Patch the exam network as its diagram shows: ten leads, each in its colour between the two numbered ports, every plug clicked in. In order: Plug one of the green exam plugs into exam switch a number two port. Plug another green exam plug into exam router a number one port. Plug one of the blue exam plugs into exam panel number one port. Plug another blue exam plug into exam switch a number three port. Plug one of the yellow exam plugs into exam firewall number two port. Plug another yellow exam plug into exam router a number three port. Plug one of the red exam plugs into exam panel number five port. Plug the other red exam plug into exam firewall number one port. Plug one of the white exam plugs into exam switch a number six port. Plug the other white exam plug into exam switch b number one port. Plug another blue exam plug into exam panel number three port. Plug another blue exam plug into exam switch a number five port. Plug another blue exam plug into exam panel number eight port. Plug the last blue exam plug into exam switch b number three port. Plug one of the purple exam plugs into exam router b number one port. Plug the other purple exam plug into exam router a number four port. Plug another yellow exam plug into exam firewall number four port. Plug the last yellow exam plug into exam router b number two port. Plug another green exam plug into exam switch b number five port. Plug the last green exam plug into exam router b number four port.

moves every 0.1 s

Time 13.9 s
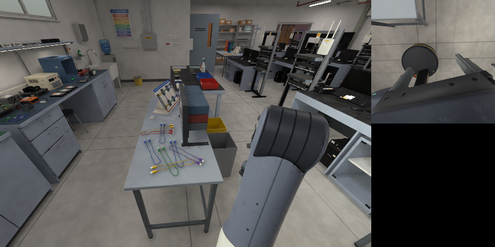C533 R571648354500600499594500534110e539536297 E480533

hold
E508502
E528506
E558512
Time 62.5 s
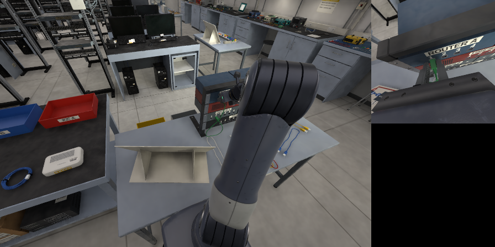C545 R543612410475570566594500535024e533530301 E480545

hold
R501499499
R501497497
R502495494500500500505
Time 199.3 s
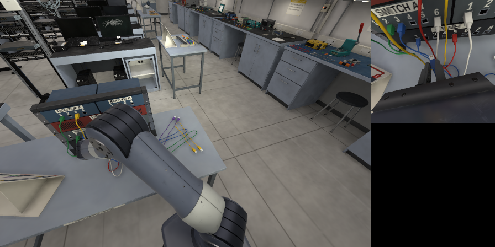C545 R384655359468576556586499551013e460554299 E480545

R497508513505514503500
R497509514504512503500
R496510517503508502500
R495511519502505501500
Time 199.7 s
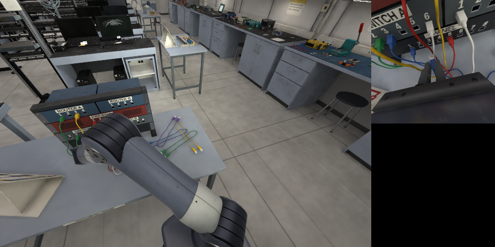C545 R382659365476571566594499535013e454561301 E480545

R495511519
R495509517
R497506512
R499503507
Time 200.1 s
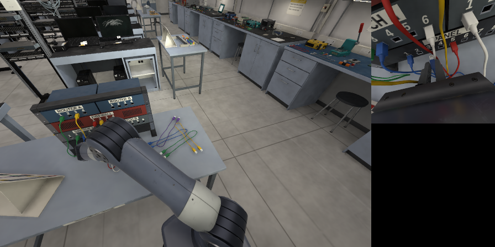C545 R380664372477571567594499533013e452568305 E480545

R500501503
hold
hold
hold
R500499501
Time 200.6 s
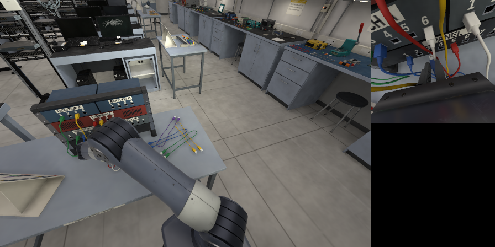C545 R379664373477571567594499533013e452568305 E480545

R500499502
R500499503
R499499504
R499499505
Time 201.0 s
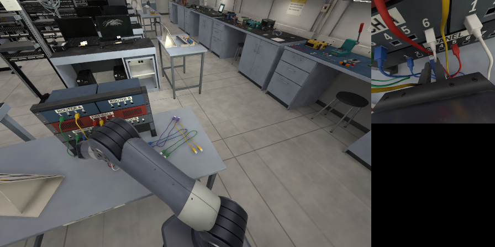C545 R379664374477571567594500533013e451569306 E480545

R499499505
R500499505
R500500504
R500500504
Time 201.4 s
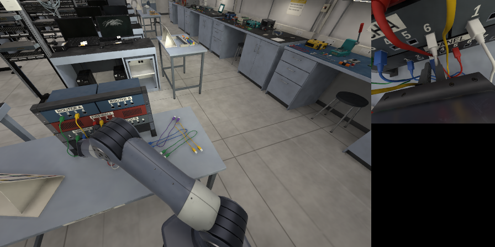C545 R378664376477571567594500533013e451570307 E480545

R499499504
R499499505
R499499505
R499499506
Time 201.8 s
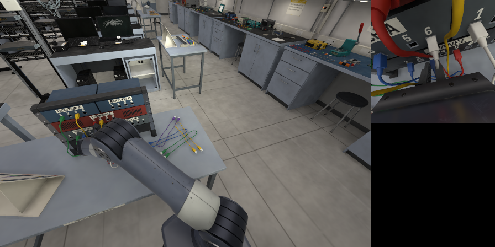C545 R377664378477571567594499533013e451571308 E480545

R499499507
R499499507
R498499508
R498499509
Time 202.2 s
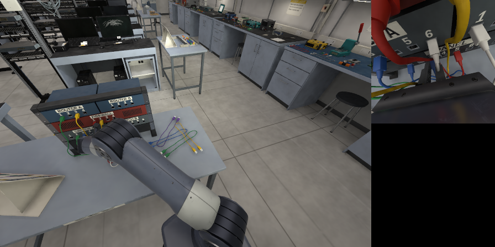C545 R377664379477571566594499533013e451572309 E480545

R497499509
R498499509
R501500500
R501500500501500501500
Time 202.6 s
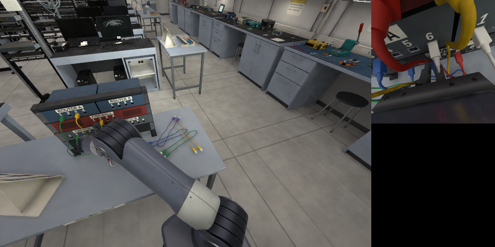C545 R377664380477571566594500533013e451572309 E480545

hold
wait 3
R501499500
R502499499
R502499498
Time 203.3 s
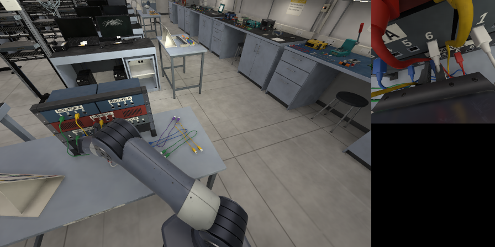C545 R377664379477571567594500533013e451572308 E480545

hold
hold
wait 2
R502499498500500500515
R502499498500500500508
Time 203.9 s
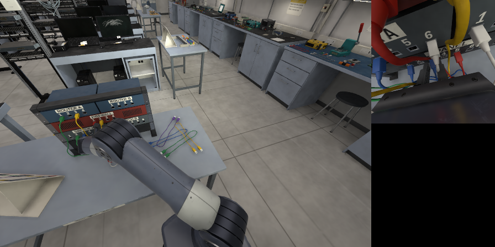C545 R377664379477571567594500533024e451572308 E480545

hold
hold
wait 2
R501498499
R502496496
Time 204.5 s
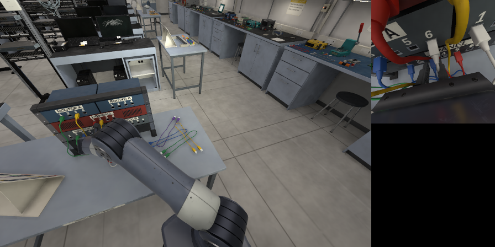C545 R377664379477571567594500533021e451572308 E480545

R504493492500500500505
R505489488
R507484483500499500500
R508479479500498500500
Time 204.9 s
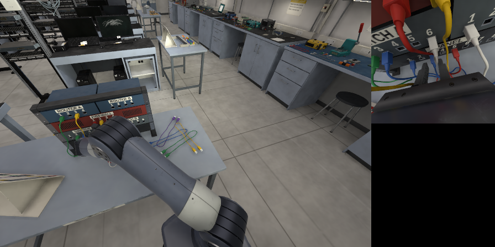C545 R379660374477571567594499534026e453566305 E480545

R509475476499495500500
R509472474498492499500
R510467471498488498500
R510463469497485498500
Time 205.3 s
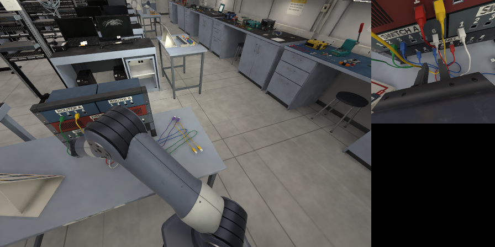C545 R382648363470572562589499545026e461553298 E480545

R510460468496483498500
R511461468497483498500
R511461467497483498500
R511461467497483498500
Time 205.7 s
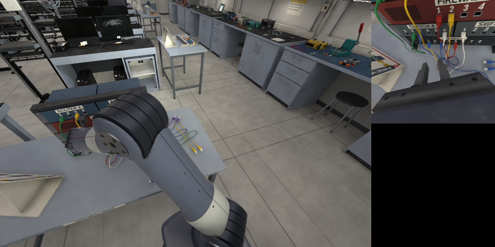C545 R387631349458576549575499566026e476539291 E480545

R511461467497482497500
R511461468497482497500
R511462468497483497500
R512464469497483497500
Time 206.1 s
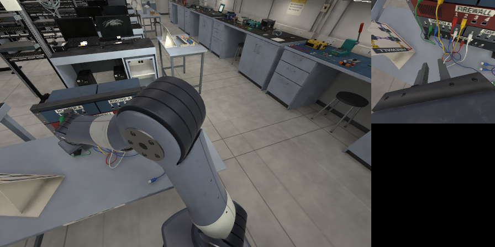C545 R391614335450580534556499583026e490530284 E480545

R516469474498482497500
R522480484499482498500
R529494495499483499500
R536508505499483500500
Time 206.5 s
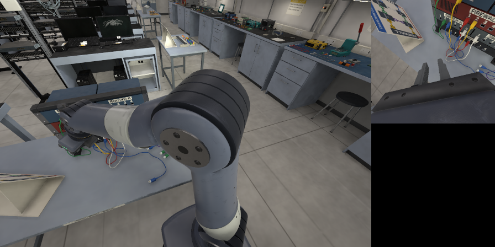C545 R400606327445582519532499595026e502526280 E480545

R541517513500482501500
R543521516500482502500
R544523516500482502500
R542523515501483502500
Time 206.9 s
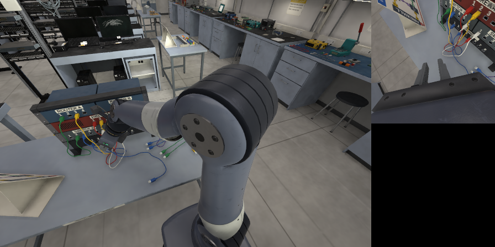C545 R418614333440580503506501600026e508525282 E480545

R540527513501482502500
R538532508501482502500
R532536502500482502500
R528541497500482502500
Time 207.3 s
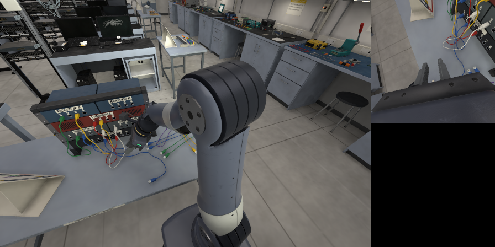C545 R434628337438578487480500598026e507527291 E480545

R525544494500482503500
R524545492499482503500
R525546491498482503500
R524545491499483503500
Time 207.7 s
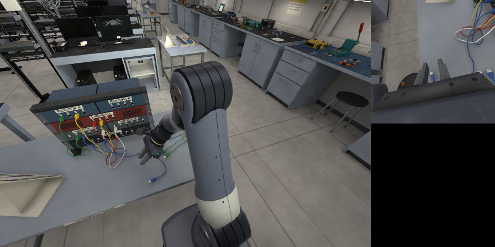C545 R445647334440574469454500589026e502535309 E480545

R523543491499483502500
R521538493499485502500
R517530494499488502500
R512520496499492501500
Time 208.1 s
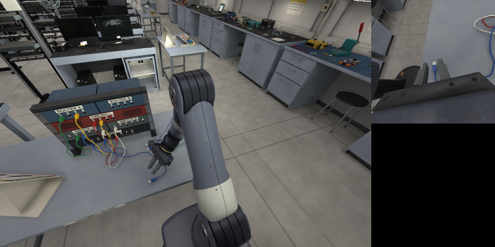C545 R453664330446571455436500577026e499546324 E480545

R507510497499496500500
R503504499500498500500
hold
hold
